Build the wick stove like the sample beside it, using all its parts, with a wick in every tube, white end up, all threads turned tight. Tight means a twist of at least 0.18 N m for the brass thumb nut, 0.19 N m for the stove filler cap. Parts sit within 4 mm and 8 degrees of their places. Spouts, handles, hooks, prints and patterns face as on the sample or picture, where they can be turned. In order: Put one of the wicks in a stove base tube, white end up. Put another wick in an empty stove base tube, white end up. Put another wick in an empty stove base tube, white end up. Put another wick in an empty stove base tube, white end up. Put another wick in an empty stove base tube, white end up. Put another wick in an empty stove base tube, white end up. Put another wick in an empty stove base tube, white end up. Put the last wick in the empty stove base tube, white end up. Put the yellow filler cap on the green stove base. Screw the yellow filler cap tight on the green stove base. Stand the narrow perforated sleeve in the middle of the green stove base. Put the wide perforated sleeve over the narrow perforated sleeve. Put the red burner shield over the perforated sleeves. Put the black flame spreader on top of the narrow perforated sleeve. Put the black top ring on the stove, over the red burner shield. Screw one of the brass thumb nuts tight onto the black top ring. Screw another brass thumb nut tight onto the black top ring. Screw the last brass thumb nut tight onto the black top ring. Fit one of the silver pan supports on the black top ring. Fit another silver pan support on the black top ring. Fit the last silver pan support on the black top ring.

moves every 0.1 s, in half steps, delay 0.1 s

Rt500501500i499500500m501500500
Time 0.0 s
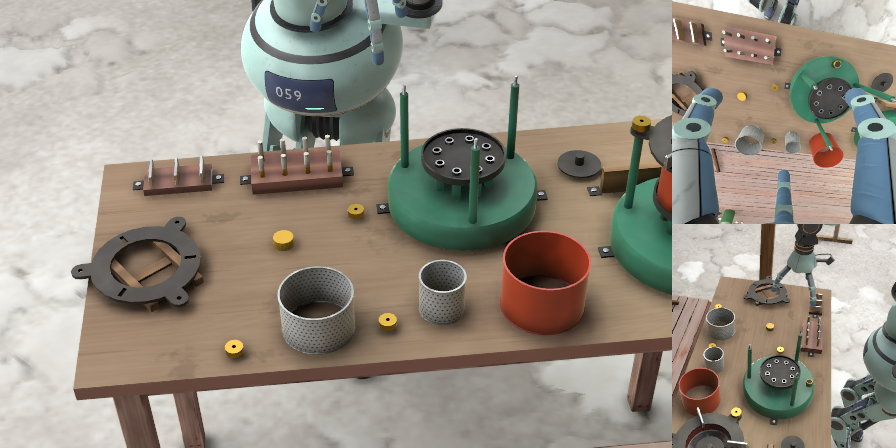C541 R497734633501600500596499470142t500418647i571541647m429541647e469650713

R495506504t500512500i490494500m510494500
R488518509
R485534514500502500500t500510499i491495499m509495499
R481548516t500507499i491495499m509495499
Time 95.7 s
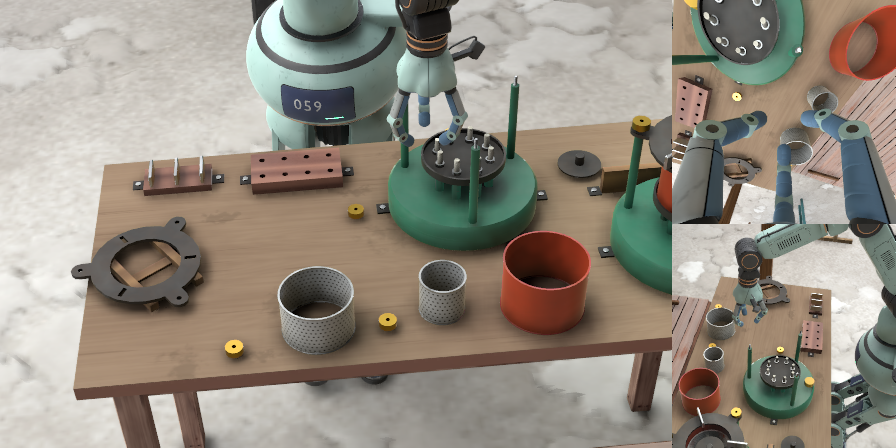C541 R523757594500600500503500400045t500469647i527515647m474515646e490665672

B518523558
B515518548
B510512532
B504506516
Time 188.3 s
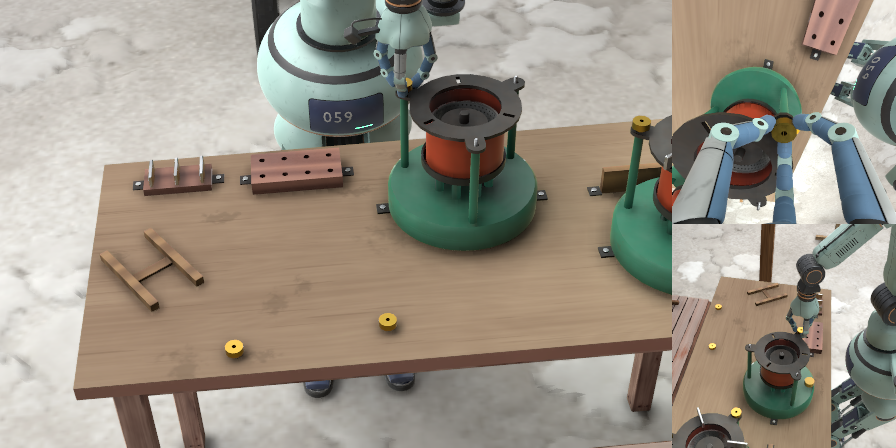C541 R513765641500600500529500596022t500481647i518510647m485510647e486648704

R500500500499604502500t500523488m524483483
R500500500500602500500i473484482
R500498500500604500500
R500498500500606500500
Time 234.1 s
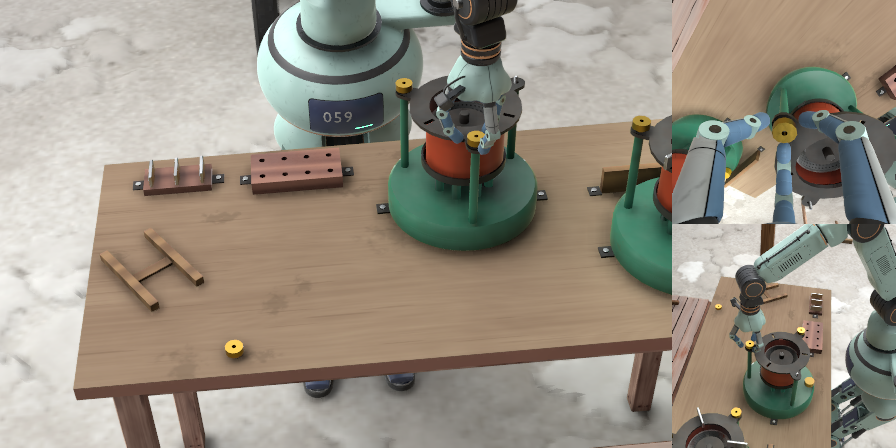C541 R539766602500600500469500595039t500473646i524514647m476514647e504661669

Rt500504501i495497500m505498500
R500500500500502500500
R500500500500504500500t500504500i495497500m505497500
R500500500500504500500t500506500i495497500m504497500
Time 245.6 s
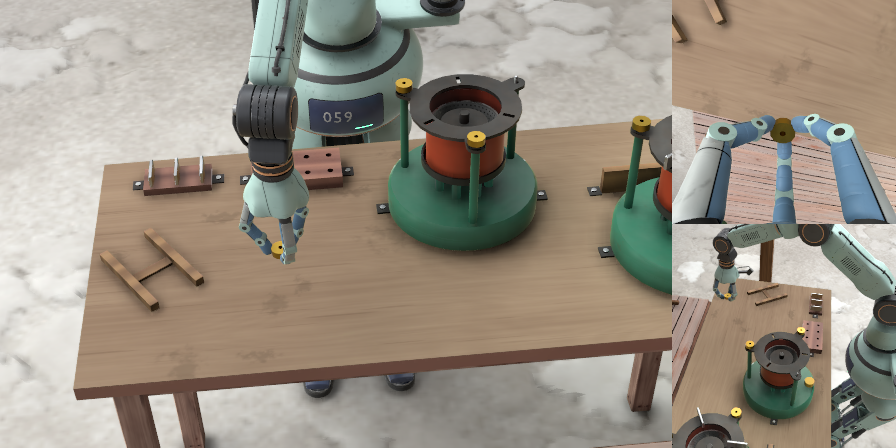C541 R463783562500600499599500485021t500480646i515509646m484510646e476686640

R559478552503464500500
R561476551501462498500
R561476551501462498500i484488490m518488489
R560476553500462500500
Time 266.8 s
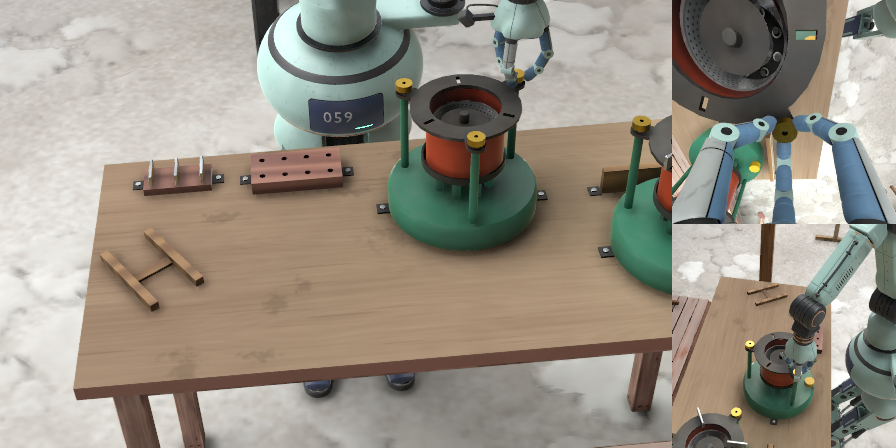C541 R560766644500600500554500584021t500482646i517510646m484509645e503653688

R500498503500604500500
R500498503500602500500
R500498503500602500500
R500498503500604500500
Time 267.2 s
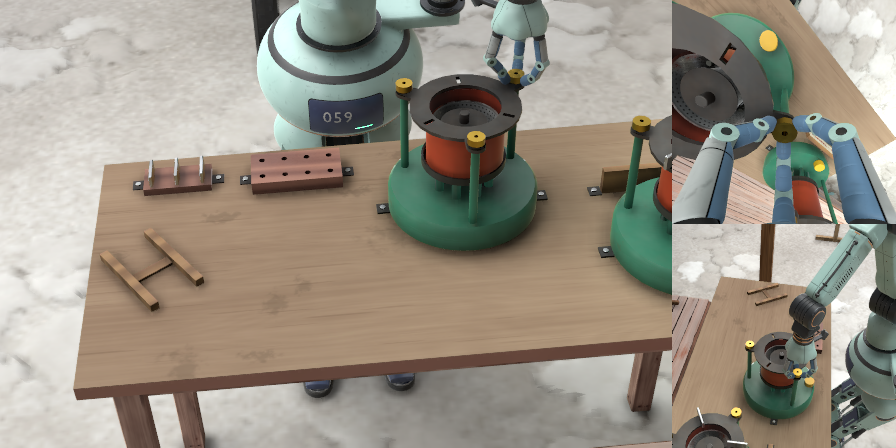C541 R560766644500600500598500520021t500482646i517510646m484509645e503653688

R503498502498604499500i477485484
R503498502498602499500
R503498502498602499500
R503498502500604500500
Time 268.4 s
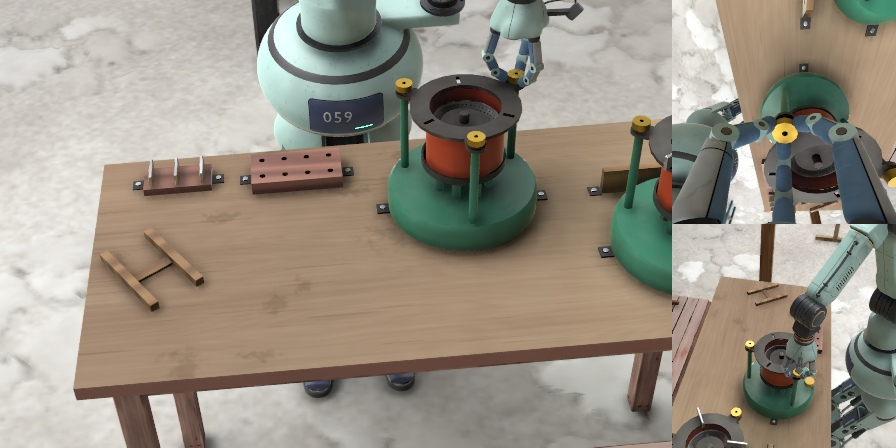C541 R560766645500600500443500418021t500482646i517510646m484509645e503653688

R501498498500604500500
R501498498500606500500
R501498498497604500500
R501498498499602502500
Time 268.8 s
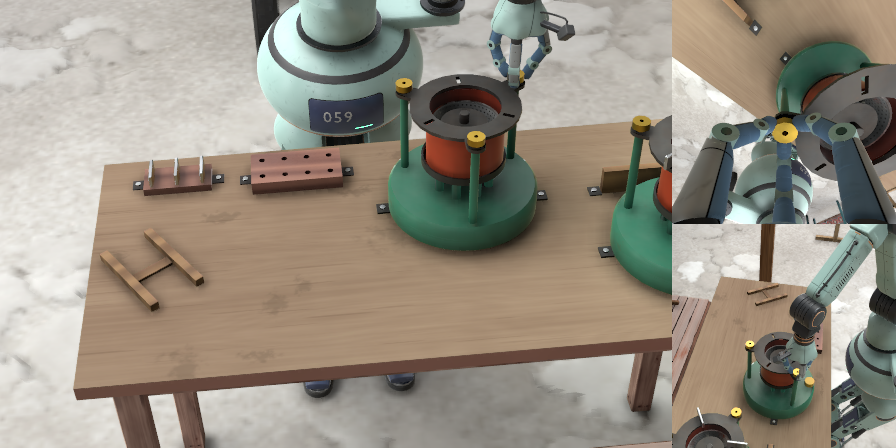C541 R560766645500600501402500482021t500482646i517510646m484509645e503653688

R500498497500596500500
R498498499500560500500
R498498499500522500500
hold
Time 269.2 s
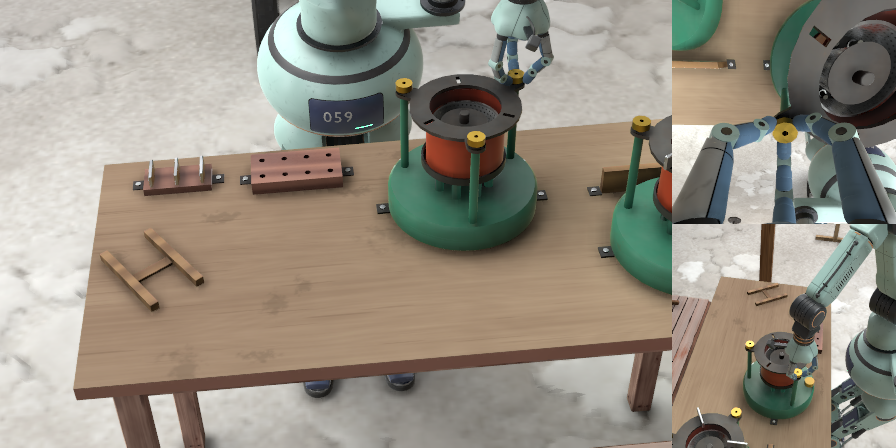C541 R561766645500600500411500545021t500482646i517510646m484509645e503653688

hold
R498498499500498500500t500511495i487491493m512493494
R498498499500496500500t500501500i499500500m501500500
R498498499500492500500t500498500i502501500m498501500
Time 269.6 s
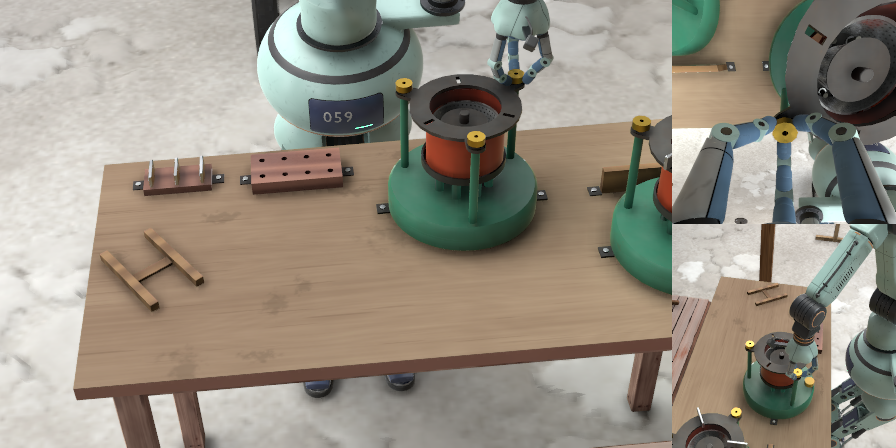C541 R561766645500600500411500546022t500482646i517510646m484510646e503653688

R500498500500482500500t500496500i503502500m497502500
R500498500500448500500t500492500i506503500m494503500
R500500500500412500500t500492500i506503500m494504500
R500500500500394500500t500495500i503502500m496502500
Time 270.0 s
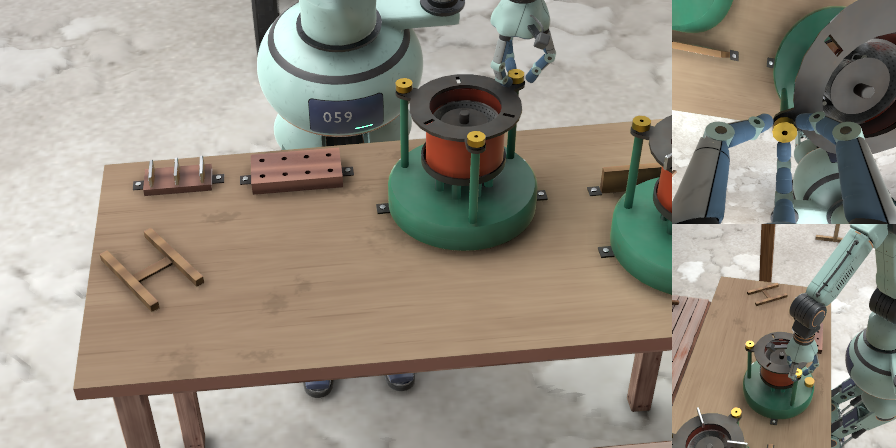C541 R560765645500600500402500519034t500475647i522513646m479512646e503653688

R500500500500390500500t500499500
R500500500500390500500
R500500500502390501500
R500500500502392501500
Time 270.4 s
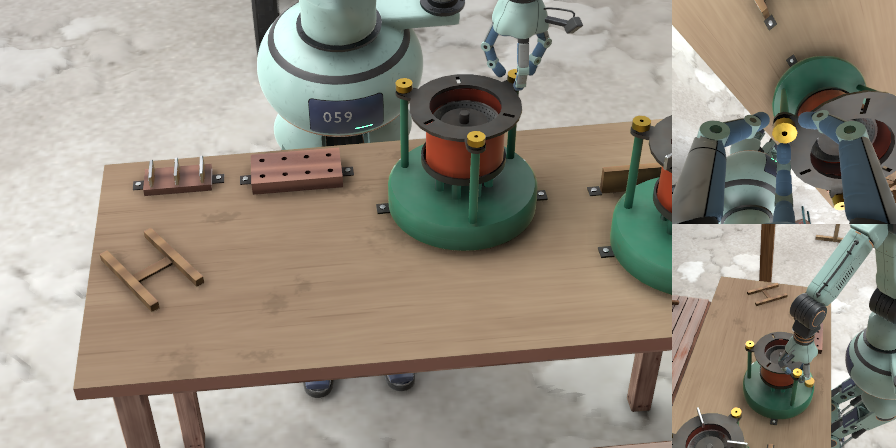C541 R560765645500600500420500440039t500472647i524514646m476514646e503653689

R500500500500392500500
R500500500500390500500
R500500500500390500500
R500500500500390500500
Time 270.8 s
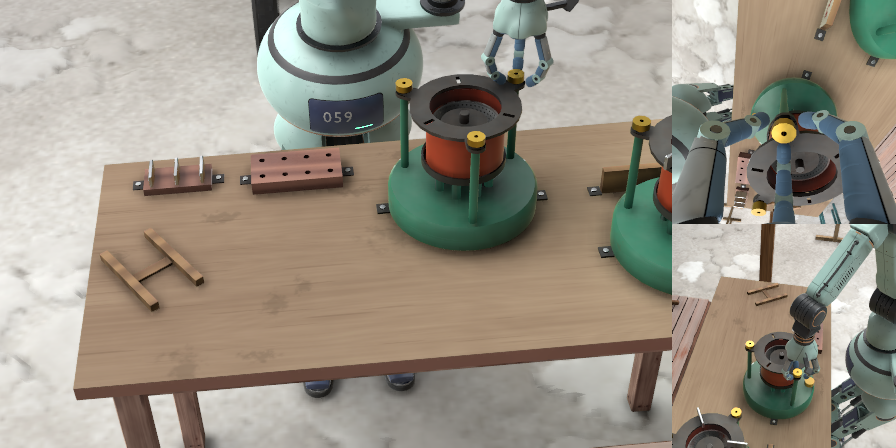C541 R561765645500600500489500401039t500473647i524514646m476514646e503653688

R500500500502390501500
R500500500502392501500
R500500500500390500500
R498500499500390500500
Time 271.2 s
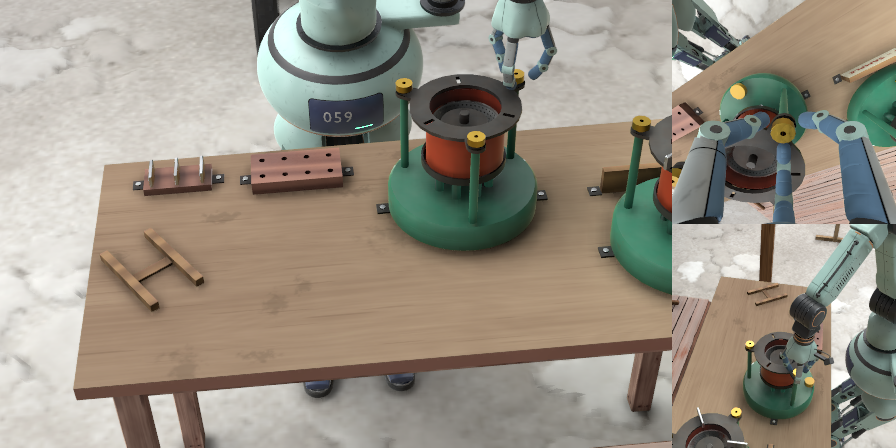C541 R561765645500600500566500425039t500473647i524514646m476514646e503653688

R500500500502390501500
R500500500502390501500
R500500500500392500500
R500500500500392500500
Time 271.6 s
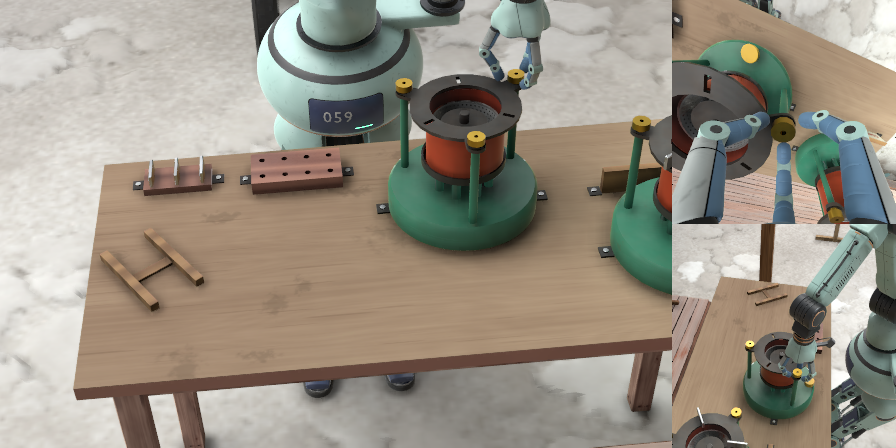C541 R560765645500600500600500499039t500473647i524514646m476514646e503653688

R500500500500392500500
R500500500500390500500
R500500500502390501500
R500500500502390501500
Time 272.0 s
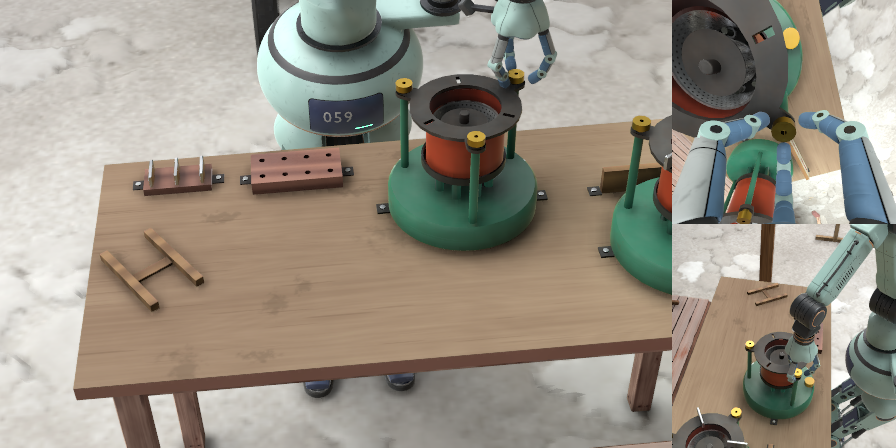C541 R560765645500600500569500572039t500473647i524514646m476514646e503653689

R500500500500390500500
R500500500500392500500
R499500502500398500500
R500500500500438500500
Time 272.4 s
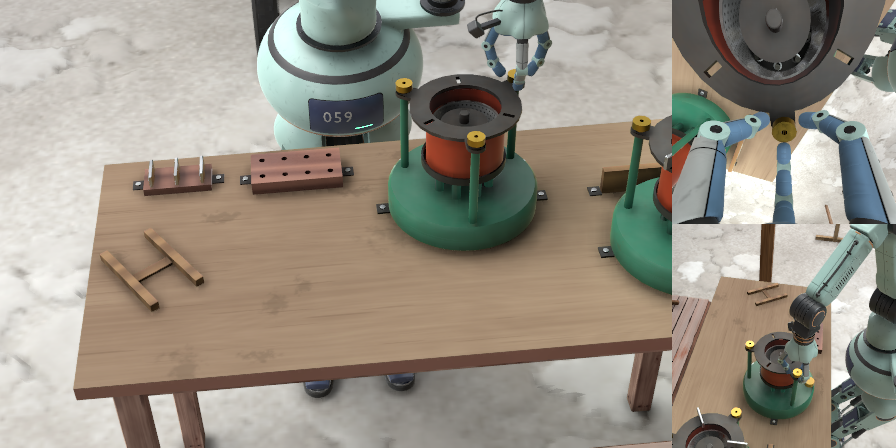C541 R560765645500600500494500600039t500473647i524514646m476514646e503653688

R500500500
R500500500500496500500
hold
hold
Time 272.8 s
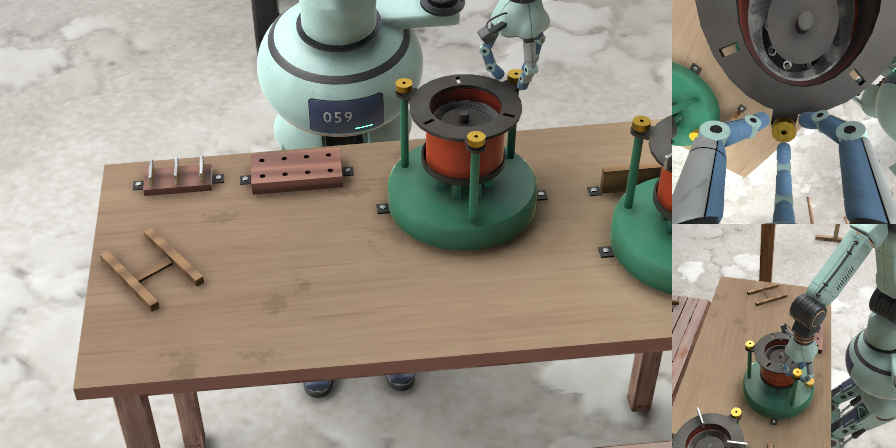C541 R560765645500600500475500597039t500473647i524514646m476514646e503653688

R500500500500502500500t500505500i496498501m503498501
R500500500500504500500
R500500500500504500500t500505500i496497500m504498500
R500500500500504500500t500505500i495497500m505497500
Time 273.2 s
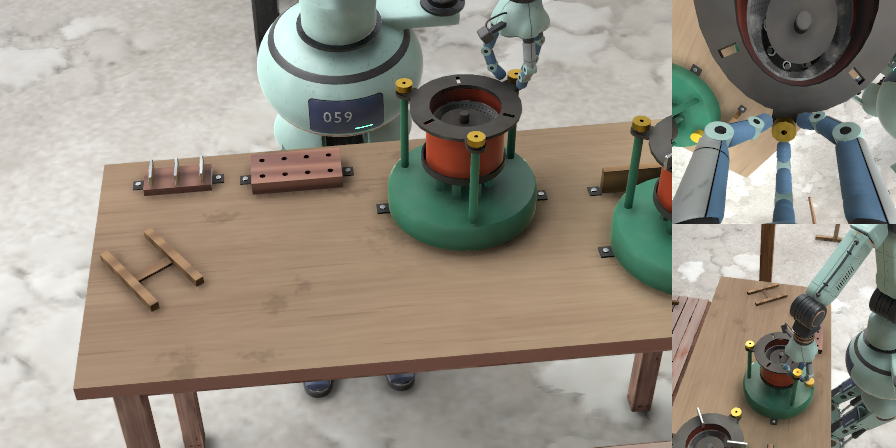C541 R560765645500600500476500597032t500477647i521512647m478512647e503653688

R500500500500504500500t500505500i495497500m505497500
R500500500500512500500t500501500i495497500m505498500
R500502500500548500500i499499499m505497499
R500502500500588500500t500507497i492496496m506496497
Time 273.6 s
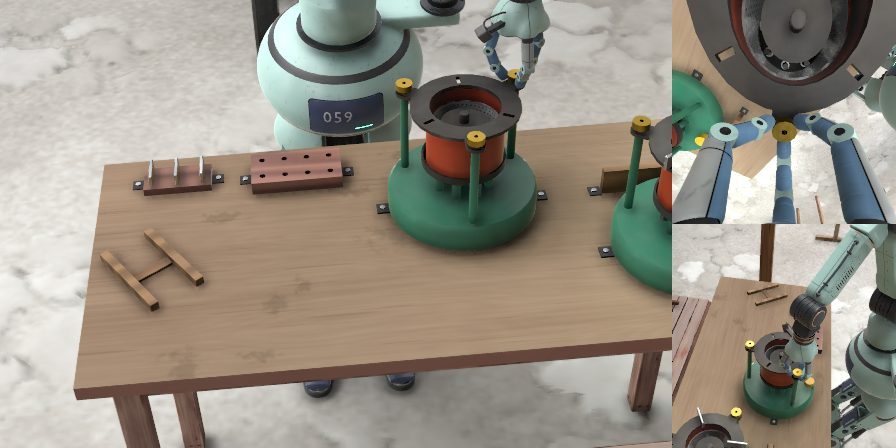C541 R560765645500600500486500599025t500479647i518510648m483510647e503653688

R500500500500608500500t500516493i482491490m515491491
R500500500500608500500t500523488i473486483m524486484
R499500502500610500500t500523488i472485482m525485483
R500500503500610500500i473484482m525486483
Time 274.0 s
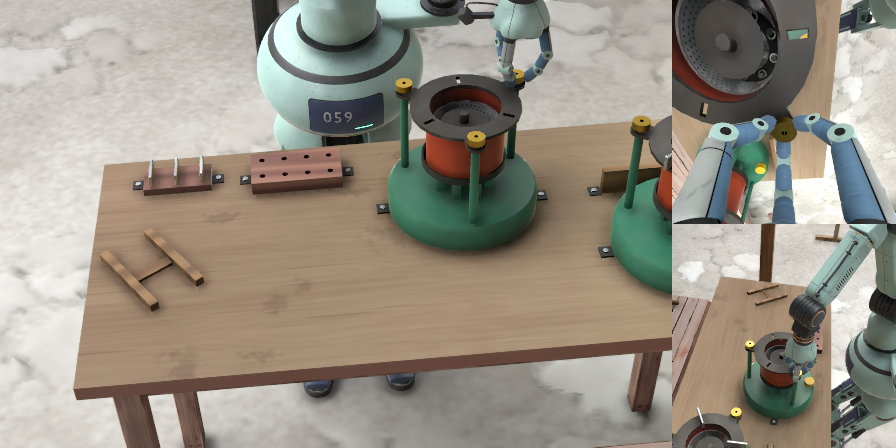C541 R560766644500600500561500579021t500481646i516510647m484508646e503653688

R502498501500610500500
R502498501498612499500m526488483
R502498501498610499500
R502498501500608500500
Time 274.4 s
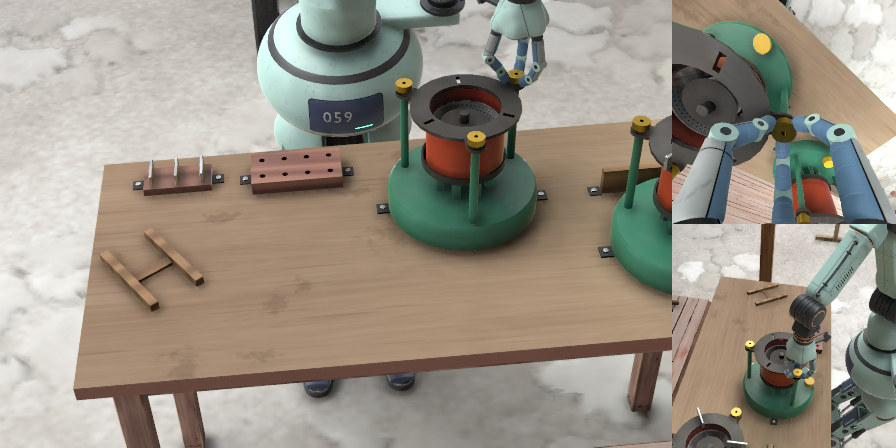C541 R560766644500600500600500508021t500481646i516510646m483508646e503653688

R502498501500610500500
R502498501500610500500
R502498501500608500500
R502498501498608499500i475483482
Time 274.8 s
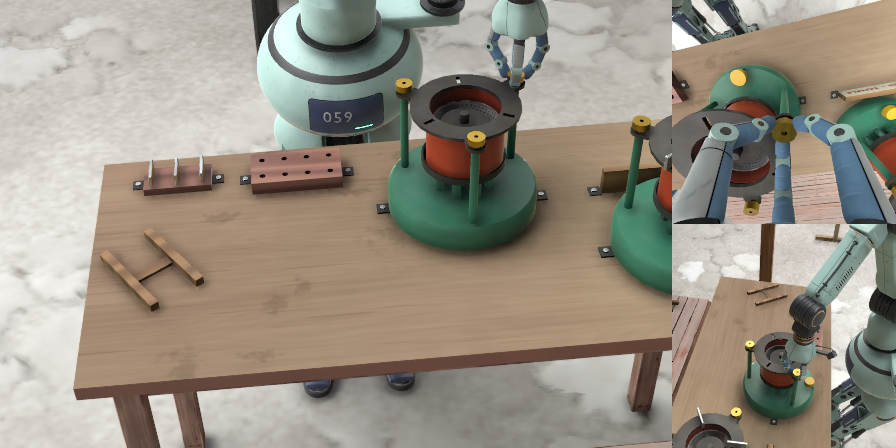C541 R560766645500600500572500431021t500481646i516510646m483508646e503653688

R502498501498608499500
R502498501500608500500
R503498500500610500500
R503498500498610499500
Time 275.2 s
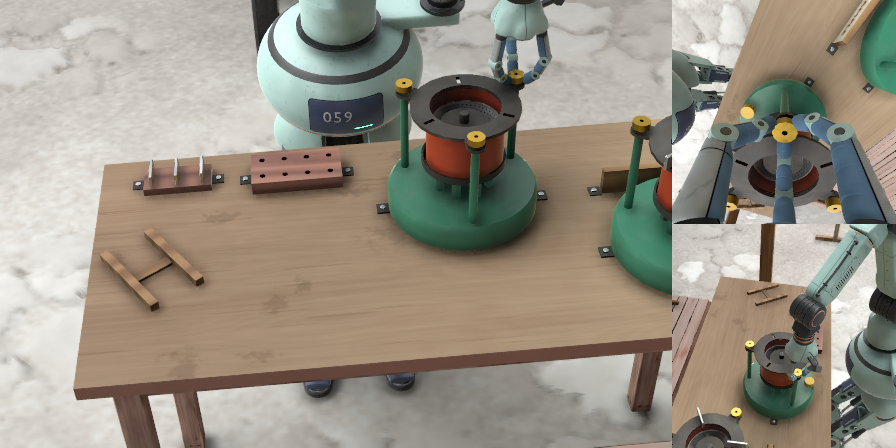C541 R560766645500600500499500400021t500481646i517508646m485510646e503653688

R503498500498612499500i472487482m523483483
R501498498500610500500i471492483m521479483
R501498498500610500500t500520489i469495483m518476484
R501498498499602502500i468497483m517474484
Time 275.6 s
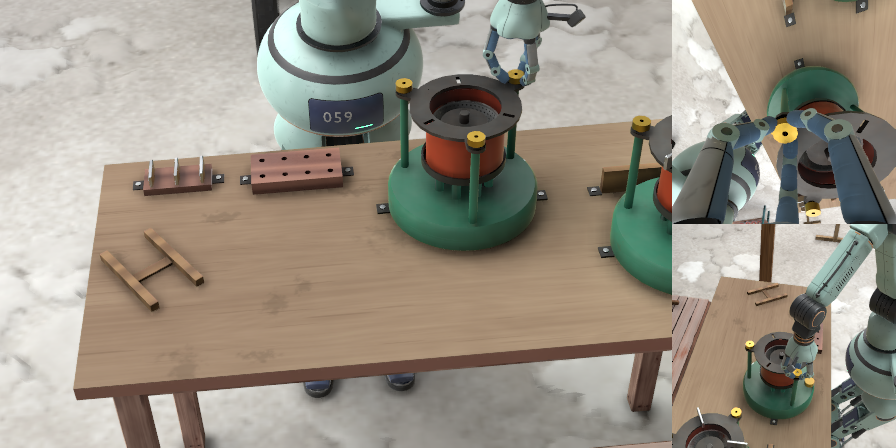C541 R560766645500600500425500434021t500483646i519501645m490516645e503653688

R500496500499566502500i468499484m516472484
R498496499498524499500i468501484m514470484
Rt501520489i467503484m514468483
Rt501520489i467504484m513467483
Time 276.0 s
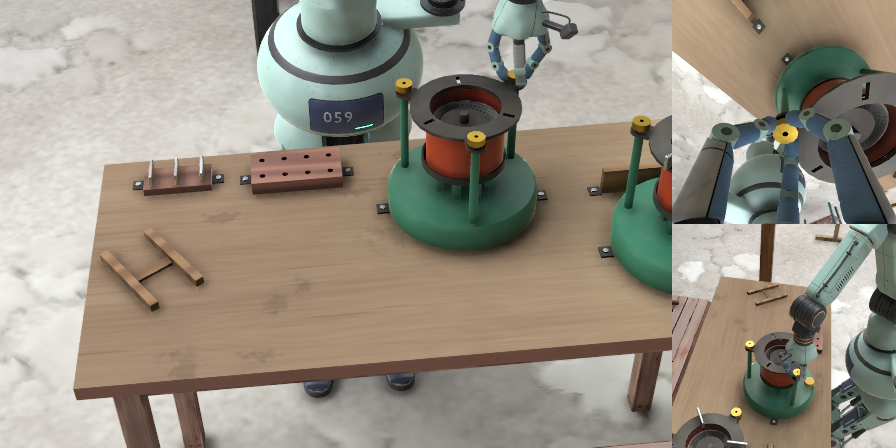C541 R561766645500600500406500467021t500483646i519500645m490517645e503653688

Rt501516492i473501488m512474487
Rt500505498i492499497m505493497
R498494499t500499500i501500500m499501500
Rt500497500i502502500m497502500
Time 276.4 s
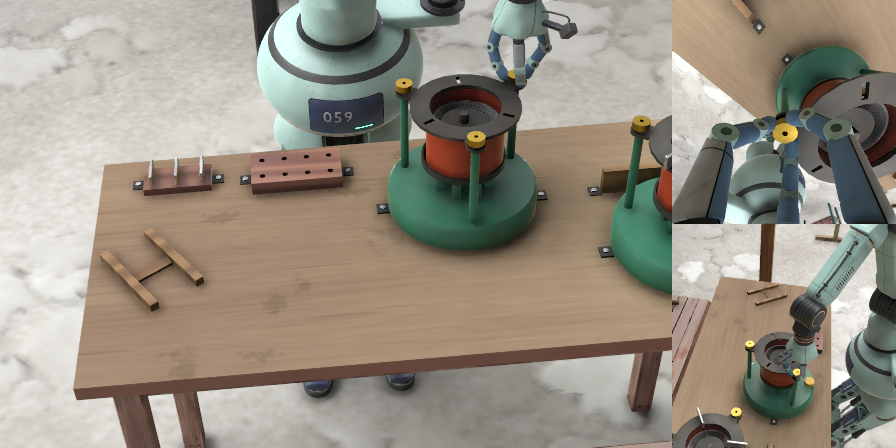C541 R560766645500600500406500467023t500482646i520500646m491517645e503653688

R500492500t500496500i503504500m495502500
R500476500t500491499i508509500m489502500
R499464502t500491500i505512501m489498501
R499474502t500495500i502510501m491496501
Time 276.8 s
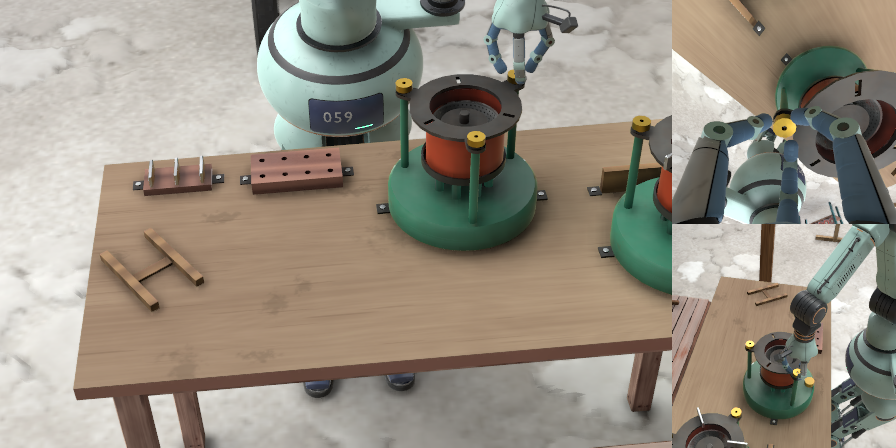C541 R560762645500600500405500467036t500474646i525506646m482519645e502653689

Rm495496501
R501500498
hold
R498496499t500505500i494498500m504496500
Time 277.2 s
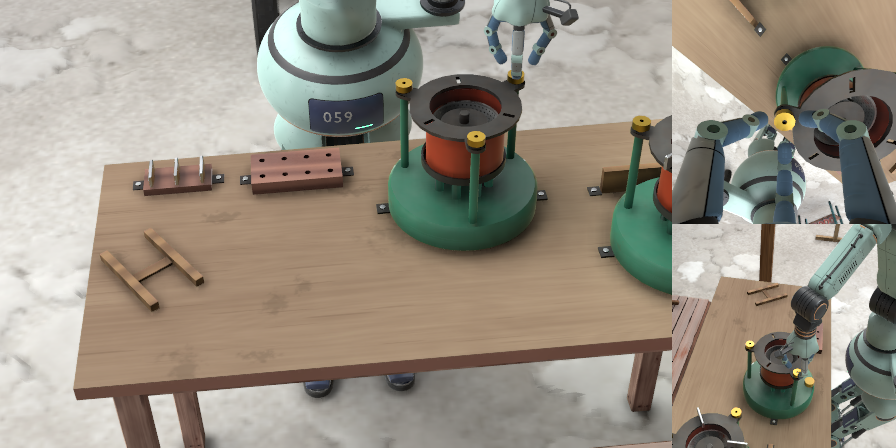C541 R561760645500600500405500467042t500471646i525513647m476515647e501652691

R494472501500502500500t500503500i497499499m502498499
R484448501t500508497i488494495m511493495
R455442503500504500500t500504500i496498500m504498500
R426452505
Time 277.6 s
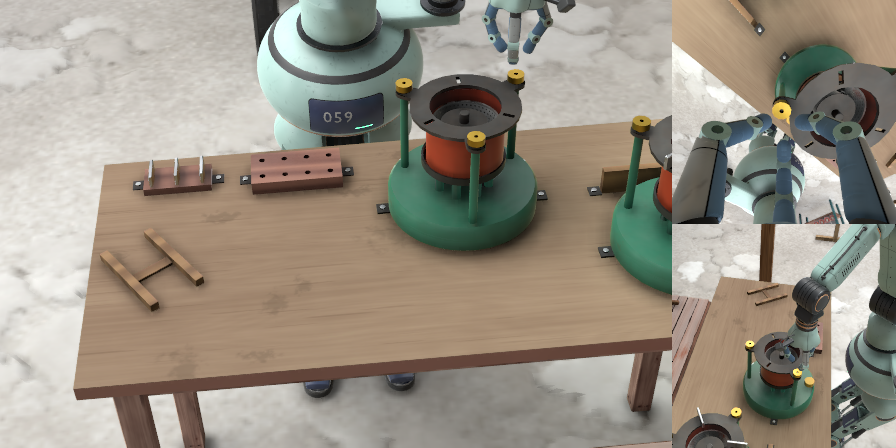C541 R558752645501600500405500468026t500477645i518510644m482510644e498651693

R406476505502504501500t500501501i500500502m500500502
R398504506502506501500t500503501i497499501m502498501
R398522506t500504500m503498500
R398530506499504502500t500506498i492496497m508496497
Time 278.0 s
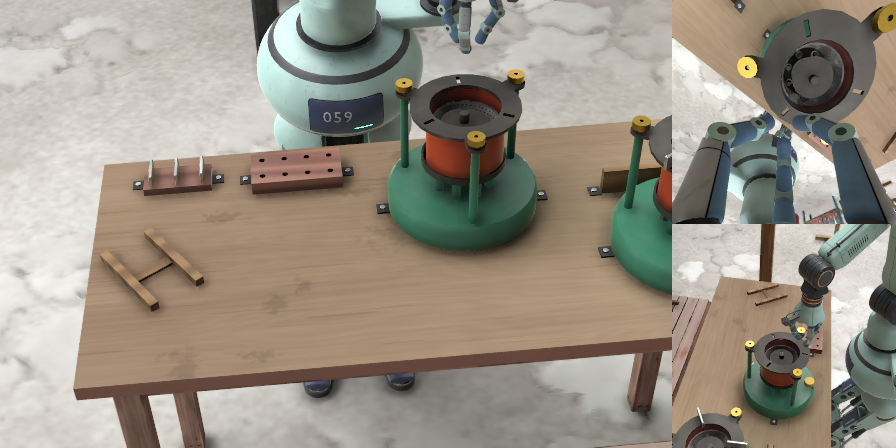C541 R537749646501600500404501472023t500480647i517510647m483509647e485648703

R398534506500506503500t500514494i482490490m518490490
R398536506500506503500t500503499i496497498m504498498
R399536504t500496503i507503504m494504504
R398536506499504502500i509505505
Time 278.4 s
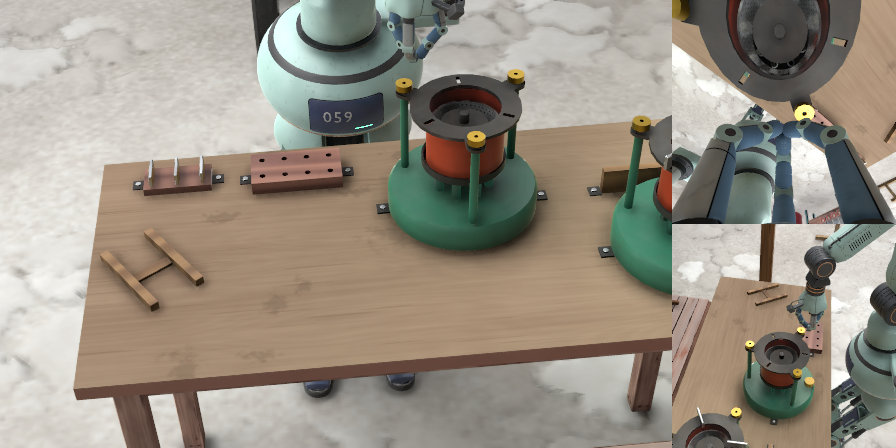C541 R514756647501600500403501476004t500488644i508504643m492504642e481648713

R398534506499506502500t500496502m494503503
R398534506500506503500
R396534504500504503500i501501500
R398536503500504503500
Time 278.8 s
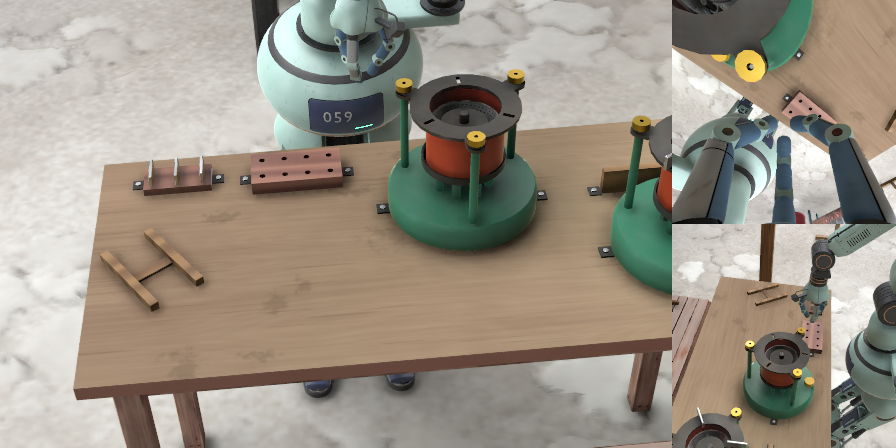C541 R492764649501600500402501480019t500483647i515508647m485508647e484647717

R401534505500504503500
R398534506500504503500
R399534504499504502500
R398536503500504500500
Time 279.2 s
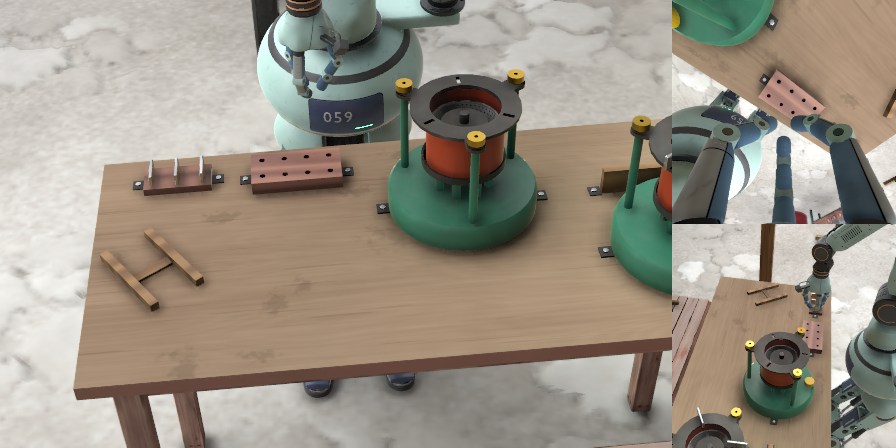C541 R470771650501600500401501483019t500482647i515509647m485509647e488648711

R395536503500504503500
R398536503500506503500
R398536503500506503500
R398540503500504503500
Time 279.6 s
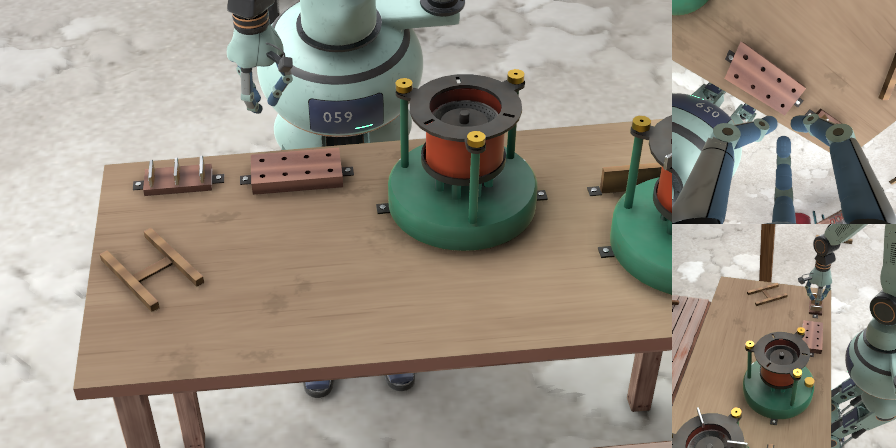C541 R447778651501600500401501487019t500482647i515509647m485509647e483649698

R402548504500504503500
R409556504500504503500
R420570503499504502500
R434582501499504502500
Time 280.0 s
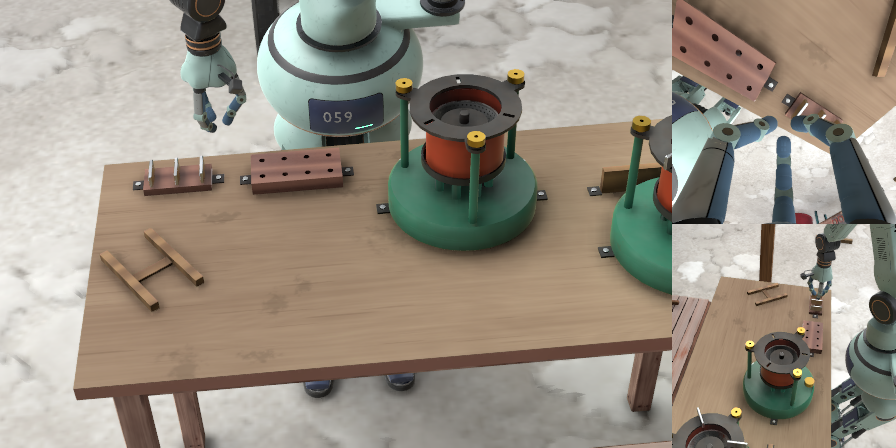C541 R427789652501600500401501490019t500482647i515509647m485509647e469654684

R457580500500504503500
R480566500500504503500
R494538498
R500514500
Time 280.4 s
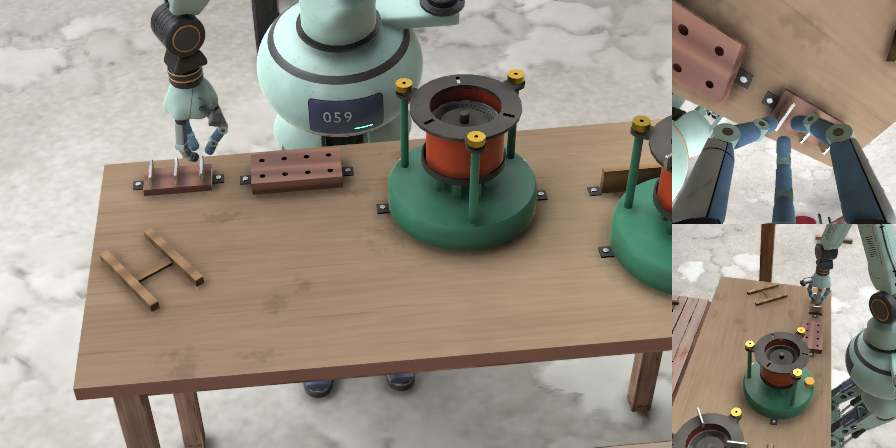C541 R419805653500600500400500493019t500482647i515509647m485509647e453663673

hold
R500500500
R498504499t500497500i502501500m498502500
R497516500
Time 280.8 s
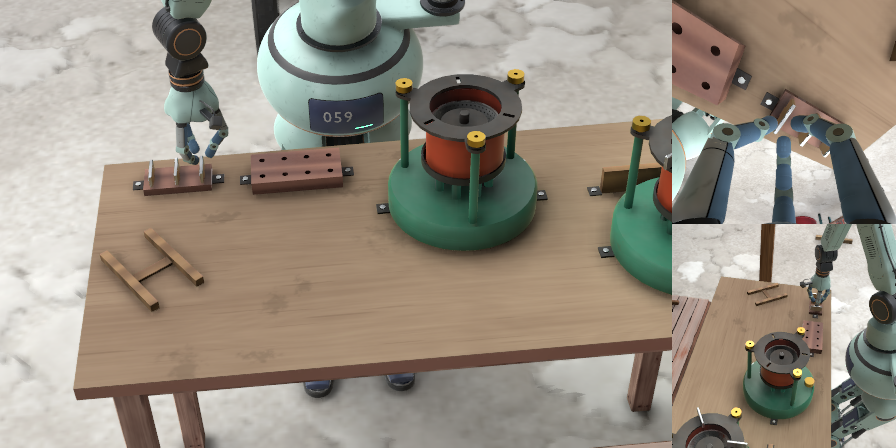C541 R419805652500600500400500493019t500482647i516509647m485509647e452664672

R496530502t500498500
R496538502
R497538500500502500500
R500524500
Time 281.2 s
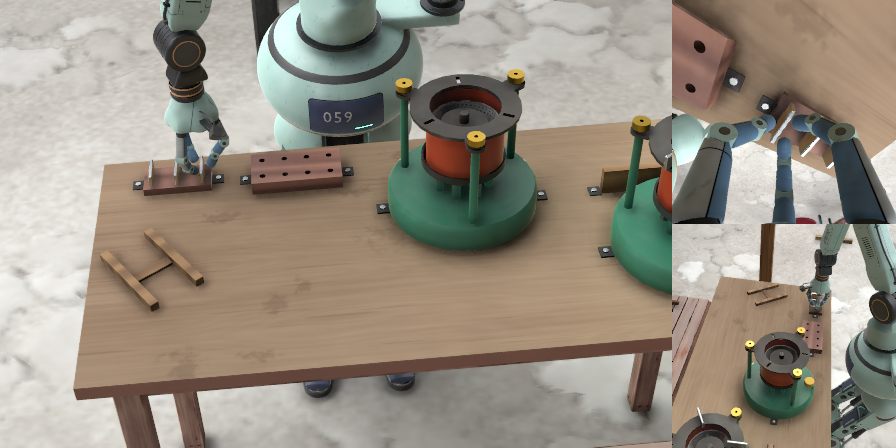C541 R418812653500600500400500493024t500480647i517510647m483510647e449668669

hold
hold
hold
Rt500506500i495498500m505497500
hold
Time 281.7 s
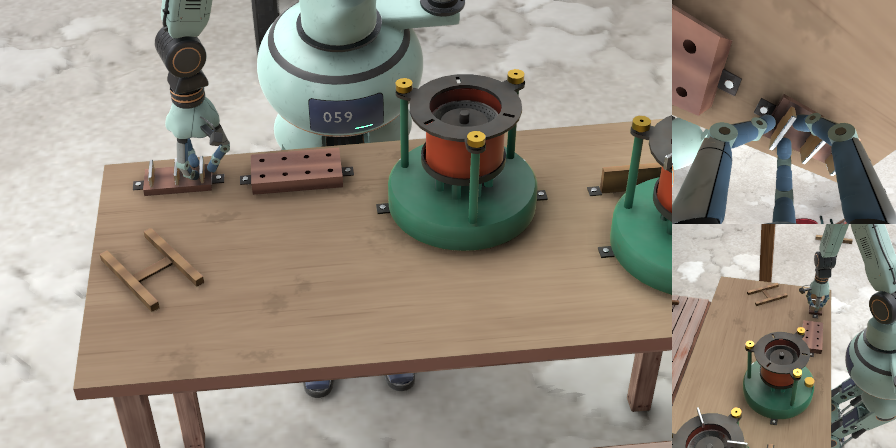C541 R418814653500600500400500494024t500480647i517510647m483510647e447670668

Rt500506500i495497500m505497500
Rt500506500i495497500m505497500
Rt500506500i495497500m505497500
Rt500500499i499499499m505497499
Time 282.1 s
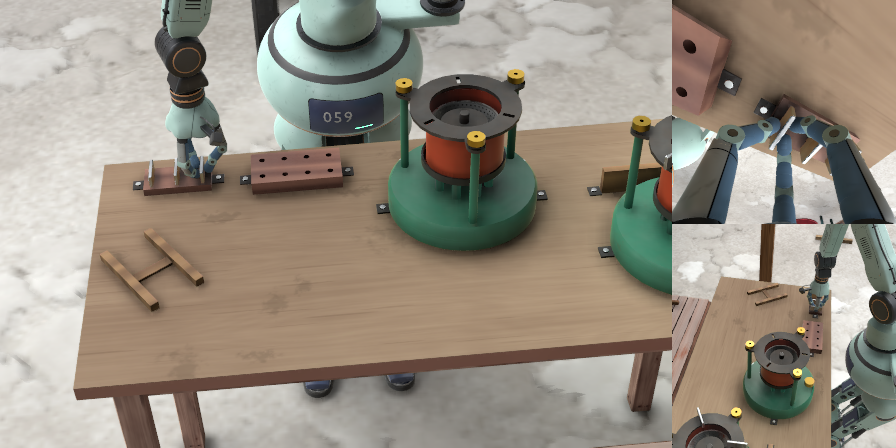C541 R418814653500600500400500494011t500487647i512507647m488507647e447670668

Rt500502499i498498499m502498499
Rt500511494i489492493m510493493
Rt500519490i480487487m519488487
Rt500524486i476484481m524484481
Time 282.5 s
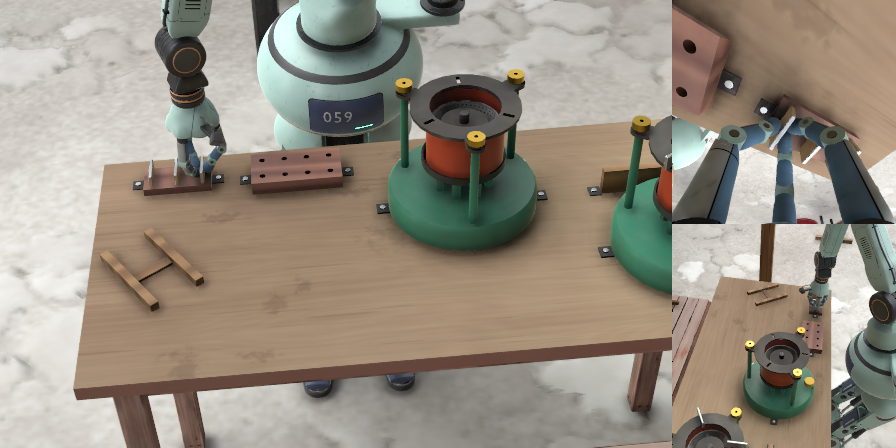C541 R418814653500600500400500494006t500488647i509506646m492506647e447670668

R500496500i479485483m521485483
R501474498500496500500i480485484m519485484
R504446498500492500500t500522487m519484484
R519422494500488500500i480484484
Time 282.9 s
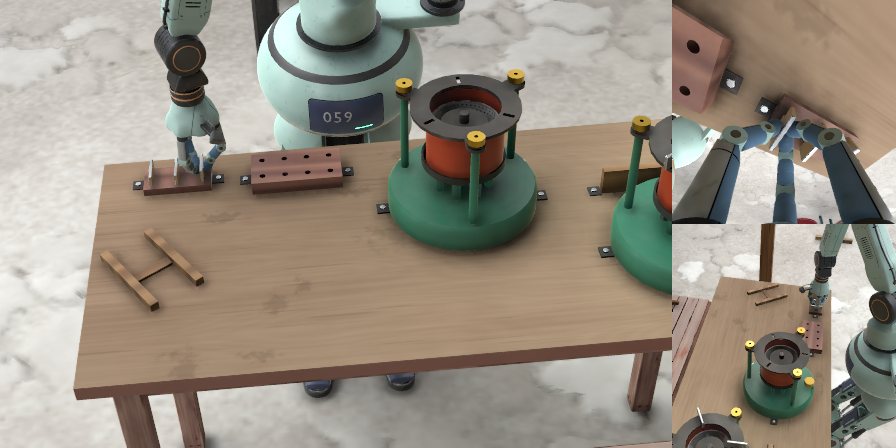C541 R418812653500600500400500493002t500489646i506506645m495506645e448668669

R538410489500484500500
R558412479500480500500
R573428473501480498500i481483484m518483484
R583442470501480498500
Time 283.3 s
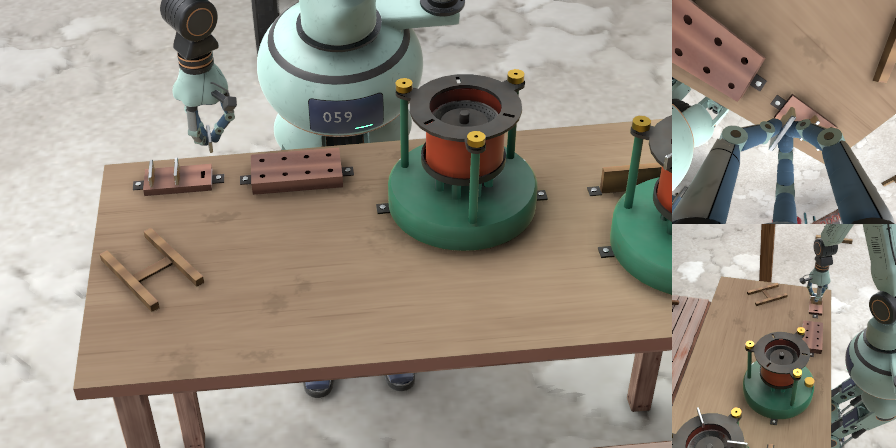C541 R426793650499600500402499481002t500489647i506506645m495506645e464657679

R588450466501480498500
R594458465501480498500
R597464465498480499500
R598464463498480499500t500523486i482483484m517482484
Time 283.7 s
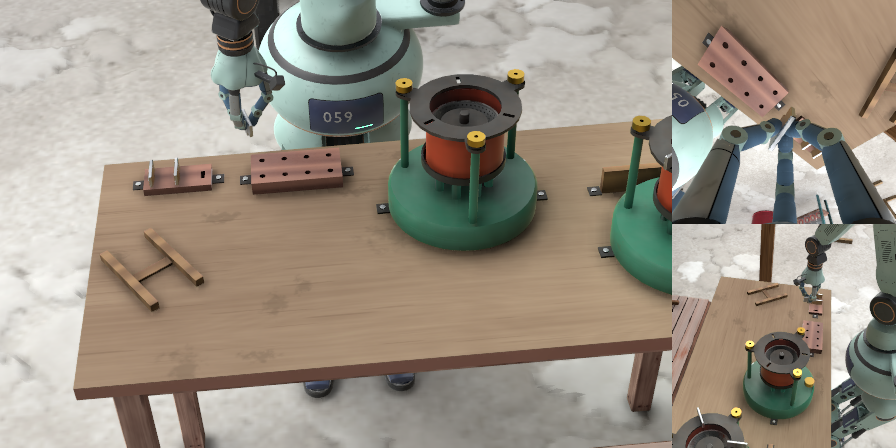C541 R446782643499600501406500466001t500489647i506505645m495505645e478652688

R598462463500480497500
R598462463500480497500i478486482m522485482
R598464466500480497500
R598462469500480497500
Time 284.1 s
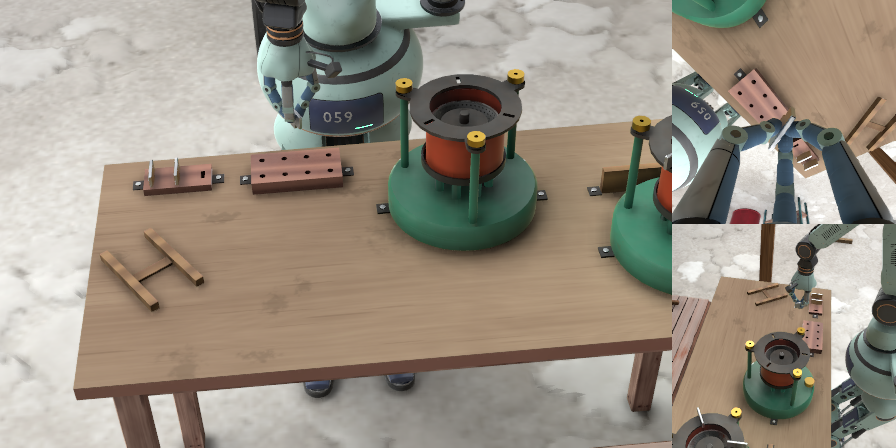C541 R467774635499600500412499452001t500489647i506505645m495505645e484650695

R599462472501480498500t500522487
R602462474501480498500
R602464477500480497500
R603464480500480497500
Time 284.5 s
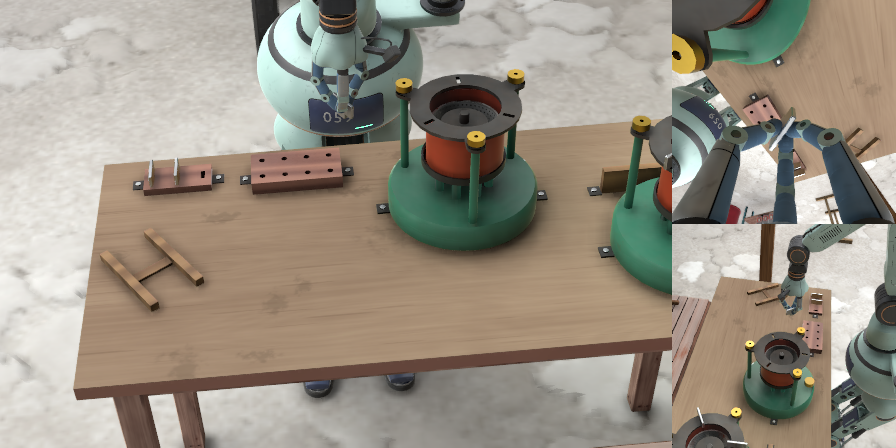C541 R489765629499600500421499439001t500489647i505506645m495506645e486649698

R603464483500480497500
R605464487500480497500
R605464487500480497500
R604464486501480498500
